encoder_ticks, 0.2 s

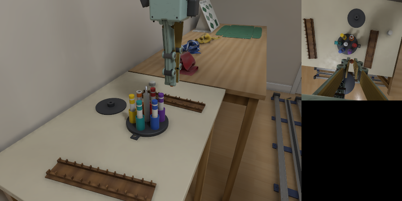R joints 7 33 116 -1 31 -6, 691 -84 170, -1 -1 -100, 0 -100 1, 16. Torso joints 147. Camera 497 432 407, 40 -77 -50, -89 -45 -2
2128,2429,3372,2036,2400,1977,16,147

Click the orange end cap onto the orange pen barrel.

2116,2452,3294,2042,2450,1984,7,147
